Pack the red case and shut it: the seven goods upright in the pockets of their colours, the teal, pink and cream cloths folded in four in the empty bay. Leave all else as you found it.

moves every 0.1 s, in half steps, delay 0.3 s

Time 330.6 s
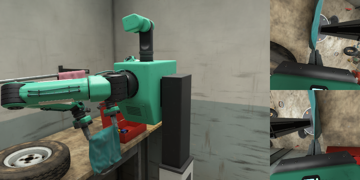C510 R462625586524593473421534550002e490524668 L430625536534593491579466449002e378544460

R459520526 L457518527503500503500e498504522
R459518526503500505500 L460516527503500505500e498506519
R460514527505500507500 L461514525505500507500e498502519
R461508525507500508500 L461510525505500509500e497498516
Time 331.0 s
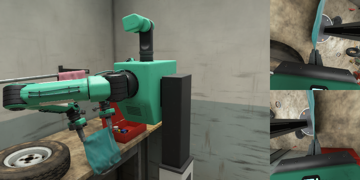C510 R452630593521594474420532550002e489528668 L420630542533594492580468450002e377545463

R464506525505502509500 L461506525505500509500
R461508525505500509500 L461506525505500509500
R461510525505500509500e489500494 L461508525505500509500
R461508525507500511500 L461508525507500511500
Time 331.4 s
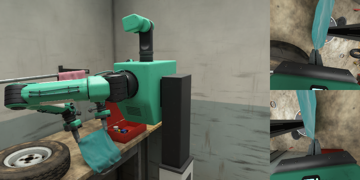C510 R443634598518596477419527551002e488530667 L411634548528596494582473449002e377546467

R464506525507500511500 L463506524507500511500
R472506519505500507500 L472504519505500507500
R482502513503500505500 L482502513503500505500
R492500507 L492500507
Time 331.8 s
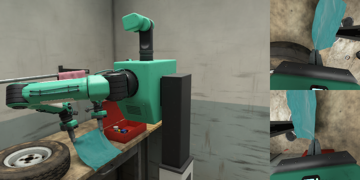C510 R435635603511597480417520552002e486530666 L403635553523597498583480448002e376546470

hold
hold
hold
hold
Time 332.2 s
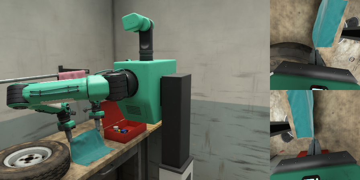C510 R429637607507598484416514553002e485530666 L397637557518598501584485447002e376546471

hold
hold
hold
hold
